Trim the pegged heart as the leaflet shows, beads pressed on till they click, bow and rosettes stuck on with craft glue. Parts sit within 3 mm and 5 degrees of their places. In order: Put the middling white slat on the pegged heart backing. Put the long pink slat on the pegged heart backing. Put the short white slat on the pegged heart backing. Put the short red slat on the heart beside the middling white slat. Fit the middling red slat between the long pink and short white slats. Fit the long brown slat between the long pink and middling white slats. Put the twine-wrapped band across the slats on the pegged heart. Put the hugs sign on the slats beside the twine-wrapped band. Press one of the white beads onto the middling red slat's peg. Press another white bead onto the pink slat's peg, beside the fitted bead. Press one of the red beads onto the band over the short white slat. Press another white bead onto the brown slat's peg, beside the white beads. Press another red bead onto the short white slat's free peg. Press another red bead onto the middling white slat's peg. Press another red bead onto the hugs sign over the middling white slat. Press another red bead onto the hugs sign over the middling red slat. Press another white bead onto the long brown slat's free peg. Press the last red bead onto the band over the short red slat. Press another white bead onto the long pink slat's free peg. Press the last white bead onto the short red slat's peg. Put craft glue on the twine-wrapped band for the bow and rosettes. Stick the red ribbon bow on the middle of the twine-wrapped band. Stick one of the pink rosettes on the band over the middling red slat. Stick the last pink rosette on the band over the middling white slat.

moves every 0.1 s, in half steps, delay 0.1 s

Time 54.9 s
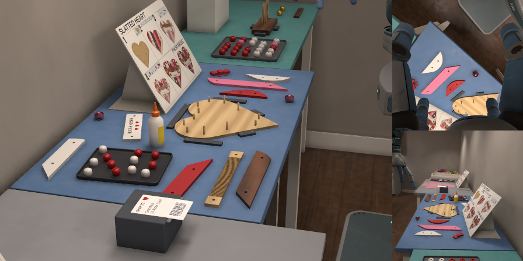C524 R604620778500600500469500405160t500407658i593500658m500593658r407500658e669564779

hold
R500496500
R500488500e500488500
R500482500e500480500
R500484500e500482500
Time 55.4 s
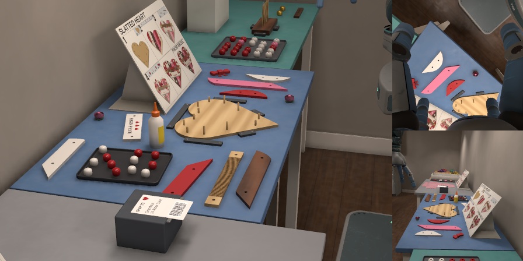C524 R604619778500600500469500405160t500407658i593500658m500593658r407500658e669563779

hold
hold
hold
B500500503
B500500509
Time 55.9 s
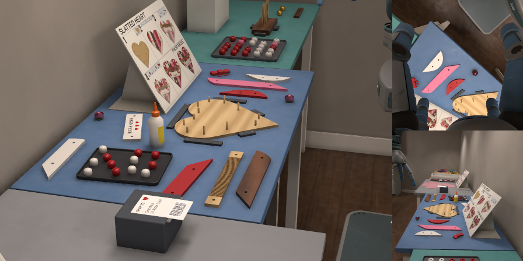C524 R604617778500600500469500405160t500407658i593500658m500593658r407500658e669561779

B500500519
B500500529
B500500538
B500500546
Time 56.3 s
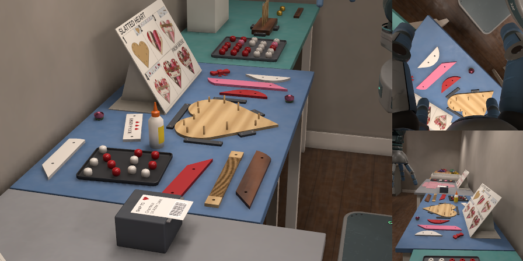C524 R601617773500600500475500403160t500407658i593500658m500593658r407500658e667561778

B500500553
R499500497 B500500560
B500500566
B500500571
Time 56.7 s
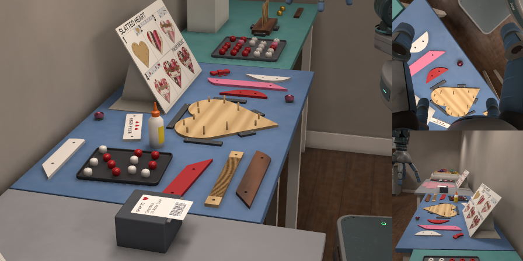C524 R596617757500600500492500400160t500407658i593500658m500593658r407500658e660561774

B500500575
B500500578
B500500580
B500500581
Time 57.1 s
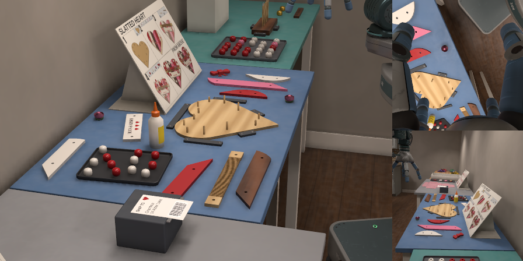C524 R593617735500600500515500401160t500407658i593500658m500593658r407500658e651561766

B500500581
B500500580
B500500577
B500500573
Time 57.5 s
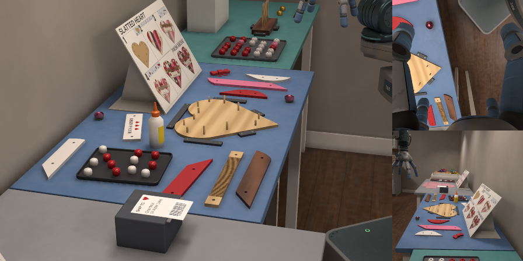C524 R595617712500600500538500408160t500407658i593500658m500593658r407500658e644561756

B500500568
B500500563
B500500556
B500500549
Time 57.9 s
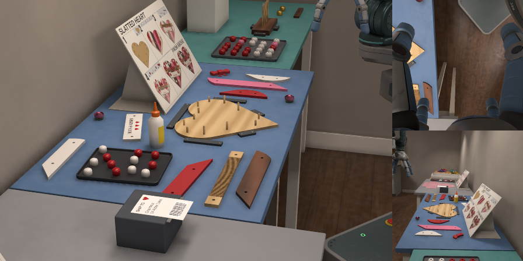C524 R601617693500600500556500417160t500407658i593500658m500593658r407500658e641561746

B500500541
B500500532
R499500502 B500500523
B500500514
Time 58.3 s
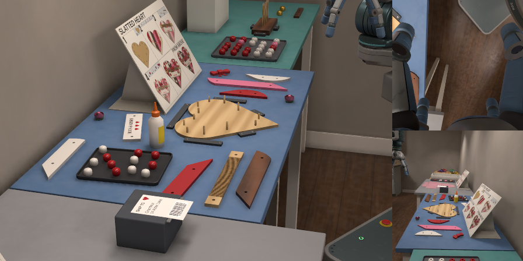C524 R607617683500600500565500424160t500407658i593500658m500593658r407500658e639561739

R499500502 B501500505
B507500500
B516500499
B527500499
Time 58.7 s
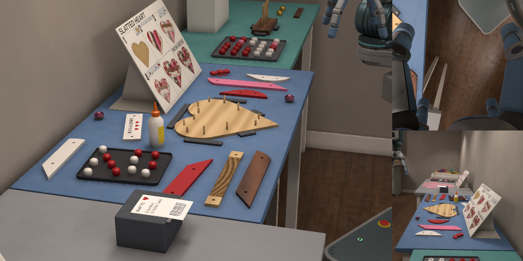C524 R606617681500600500567500425160t500407658i593500658m500593658r407500658e638561738

B538500499
B547500500
B554500500
B560500500
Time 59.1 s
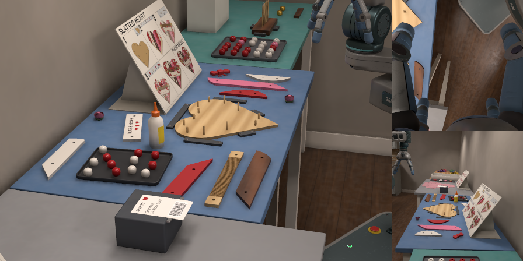C524 R593617669500600500567500425160t500407658i593500658m500593658r407500658e627561727

B564500499
B566500499
B566500500
B564500500
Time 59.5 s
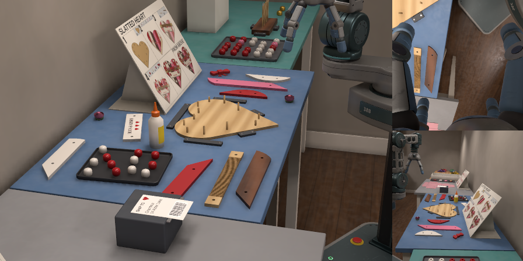C524 R572617650500600500567500425160t500407658i593500658m500593658r407500658e606561709

B559500500
B553500500
B546500500
B538500499
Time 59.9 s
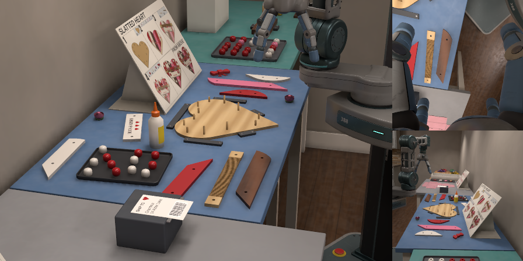C524 R553618633500600500567500425160t500407658i593500658m500593658r407500658e587561692

B527500499
B516500500
B506500499
B502500494
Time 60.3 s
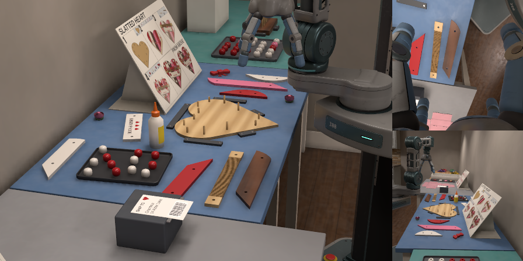C524 R545618627500600500566500425160t500407658i593500658m500593658r407500658e577561683

B503500485
B506500474
R497500501 B508500464
B511499455
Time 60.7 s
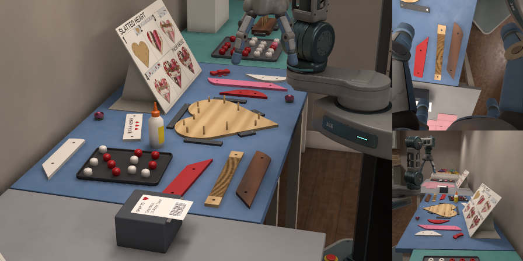C524 R541617630500600500562500422160t500407658i593500658m500593658r407500658e576561684

B513499448
B514499442
B516499436
B518499429
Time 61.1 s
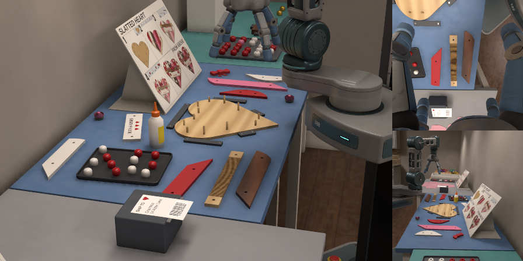C524 R530617642500600500548500413160t500407658i593500658m500593658r407500658e574561689

B519499425
B519498422
R499500502 B520498420
R499500502 B520498421
